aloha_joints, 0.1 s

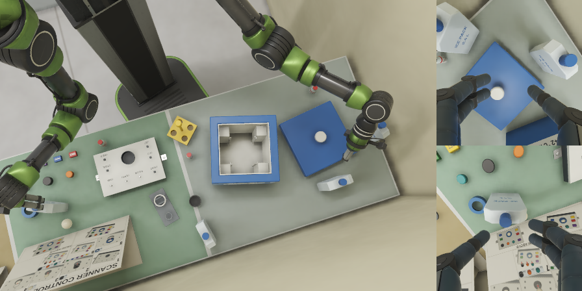R joints 55 2 123 -32 -98 -119, 284 -585 215, 16 -8 -98, 56 83 2, 54, tips 0 -36 146, 12 35 146, -12 35 147. L joints 23 45 56 39 -87 94, 736 422 213, 15 8 -98, 47 -88 0, 51, tips 0 35 145, 12 -34 146, -12 -34 146. Torso joints 686. Base. Camera 612 -53 1350, -12 9 -99, 57 82 1
[0.396, 0.784, 0.971, 0.679, -1.518, 1.643, 0.41, 0.000, 0.035, 0.145, 0.012, -0.034, 0.146, -0.012, -0.034, 0.146, 0.955, 0.028, 2.145, -0.567, -1.714, -2.083, 0.43, 0.000, -0.036, 0.146, 0.012, 0.035, 0.146, -0.012, 0.035, 0.147, 0.686, 0.000, 0.000, 0.000]

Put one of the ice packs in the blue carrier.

[0.396, 0.784, 0.970, 0.679, -1.518, 1.643, 0.41, 0.000, 0.035, 0.145, 0.012, -0.034, 0.147, -0.012, -0.034, 0.147, 0.965, 0.032, 2.130, -0.576, -1.685, -2.106, 0.43, 0.000, -0.036, 0.146, 0.012, 0.035, 0.146, -0.012, 0.035, 0.147, 0.686, 0.000, 0.000, 0.000]
